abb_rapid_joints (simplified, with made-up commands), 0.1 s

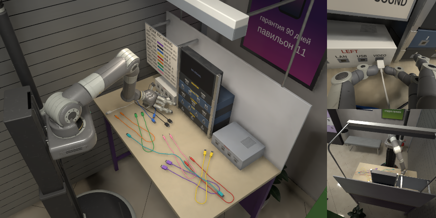R joints -28 79 21 90 64 -79 81, 666 371 45, 89 0 -46, 4 -100 9, 12, tips 0 -20 158, 30 94 177, 0 16 161, -30 94 177. Torso joints 952. Camera 146 -994 1338, 25 68 -69, 94 -35 0
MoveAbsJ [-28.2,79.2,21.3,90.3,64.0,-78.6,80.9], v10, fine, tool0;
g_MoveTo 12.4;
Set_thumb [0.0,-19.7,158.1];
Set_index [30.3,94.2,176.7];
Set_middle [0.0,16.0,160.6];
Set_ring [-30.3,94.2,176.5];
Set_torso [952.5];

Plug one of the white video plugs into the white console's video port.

MoveAbsJ [-29.6,81.8,19.7,88.7,63.0,-84.6,87.3], v150, fine, tool0;
g_MoveTo 0.0;
Set_thumb [0.0,-8.7,152.1];
Set_index [30.3,93.7,176.9];
Set_middle [0.0,-3.0,149.6];
Set_ring [-30.3,94.2,176.4];
